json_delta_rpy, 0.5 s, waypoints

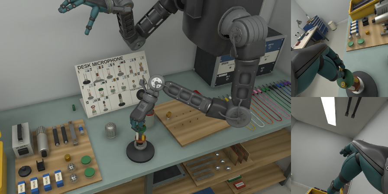R 582 -63 629, 76 30 -57, 61 -7 79, 96, tips 15 -12 123, 21 106 124, 4 106 125, -13 107 122. L 412 123 185, 1 -2 -100, -89 -45 0, 2, tips 14 -37 124, 24 -54 126, 6 -54 125, -10 -42 56. Base. Camera 734 885 1009, -33 -71 -62, -91 41 2

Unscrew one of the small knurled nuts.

{"right": {"position": {"x": 0.2, "y": 0.4, "z": 0.0}, "thumb": {"thumb_x": 0.0, "thumb_y": 0.1, "thumb_z": 0.0}}, "left": {"position": {"x": 0.2, "y": -1.2, "z": 1.0}, "rotation": {"roll": 0.4, "pitch": 0.3, "yaw": 34.6}, "grip": 0.00, "thumb": {"thumb_x": 5.0, "thumb_y": -11.6, "thumb_z": -3.0}, "index": {"index_x": -2.2, "index_y": 6.8, "index_z": -2.5}, "middle": {"middle_x": -0.4, "middle_y": 3.9, "middle_z": -1.9}, "ring": {"ring_x": 0.0, "ring_y": -0.5, "ring_z": -0.5}}, "base": {"forward": -0.1, "left": 0.0, "turn_left": 0.0}}
